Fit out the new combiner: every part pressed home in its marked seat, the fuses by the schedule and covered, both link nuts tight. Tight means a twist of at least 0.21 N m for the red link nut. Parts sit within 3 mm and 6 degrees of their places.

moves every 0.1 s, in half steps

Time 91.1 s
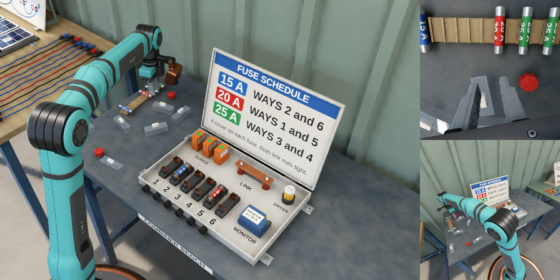C544 R443742566500600500540500592026

R460506626500550500500
R469514601500540500500
R477518573501530502500
R486514540
hold
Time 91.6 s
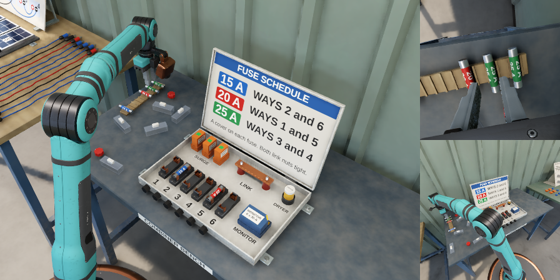C544 R438745583500600499560501580026

R496502505
hold
R502498499502500499500
R502498499
hold
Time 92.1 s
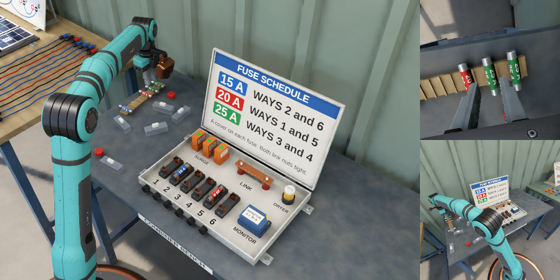C544 R438745583500600500560500580026

R500500497
R502510499500498500500
R503524498
R503536498
R503542498500498500500
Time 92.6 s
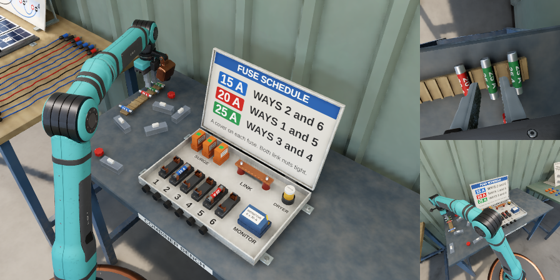C544 R438749583500600500559500580026

R500538497
R500530497
R499518498
hold
hold
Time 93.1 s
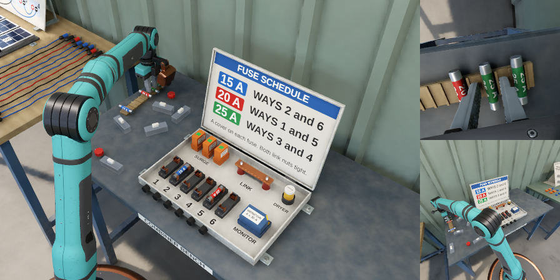C544 R438754583500600500559500581026

hold
hold
hold
hold
R503496498
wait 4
R499498498500500500474
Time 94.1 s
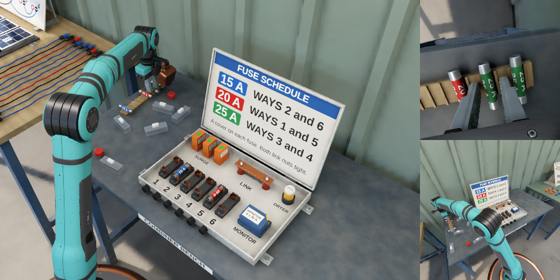C544 R439754583500600500559500581026

hold
hold
hold
R500486497
R501464494500498500500
R508440477500494500500
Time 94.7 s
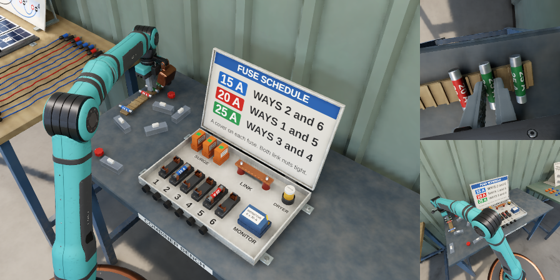C544 R439753583500600500559500581012

R518426450500486500500
R531430416500474500500
R541448387500464500500
R546468365500456500500
R551484355500450500500
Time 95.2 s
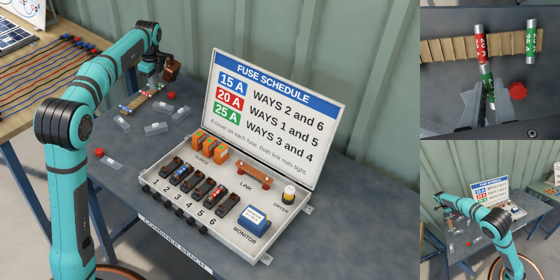C544 R444742568500600500545500590012

R551492352500448500500
R552496350500446500500
R553496351500448500500
R553496352499448498500
R552496352500448498500
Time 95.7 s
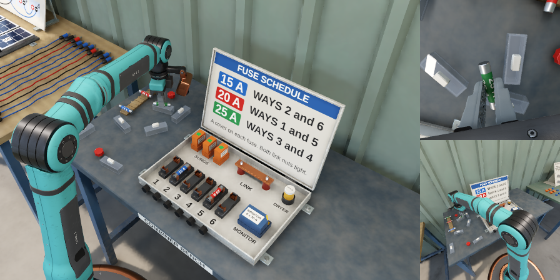C544 R454741540499600501511500599012

R551498351500446498500
R551498352500446500500
R550498351498446500500
R551498352498446500500
R550498352498446498500
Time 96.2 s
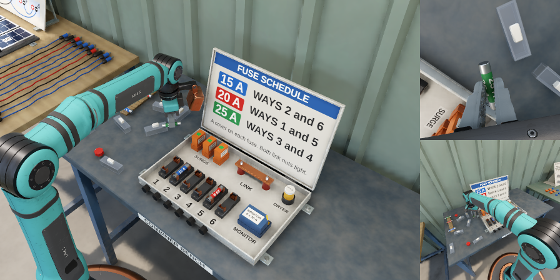C544 R464742512499600500476500597012

R551498352500448498500
R550496352501448498500
R550498352498448499500
R550498351498446499500
R549498355498448499500
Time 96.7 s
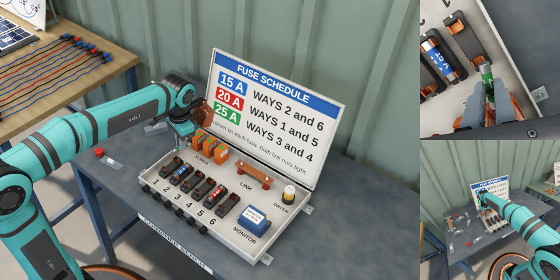C544 R474742484499600500444499583012

R549502359498452499500
R544506377498462499500
R534512402499472499500
R521512434
hold
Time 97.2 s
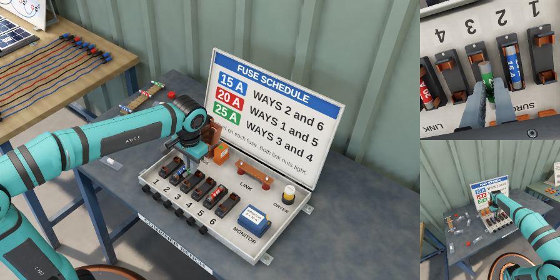C544 R482743462499600500425500566012

R504502483
R500500494500498500500
hold
hold
hold
R499508498
